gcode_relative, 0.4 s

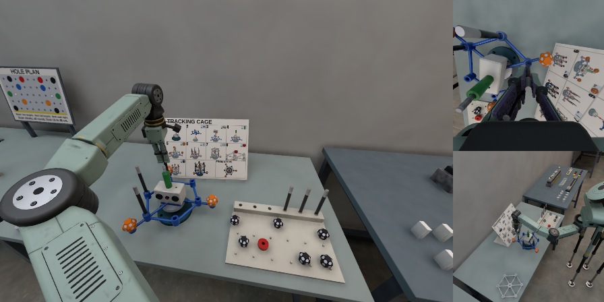R 829 87 192, 1 1 -100, 99 -14 1, 9. Base. Camera 242 -22 581, 81 -21 -55, -25 -97 0

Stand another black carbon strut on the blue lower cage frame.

G91 G1 X0.0 Y0.0 Z0.0 A0.0 B0.0 C0.0 S26.2
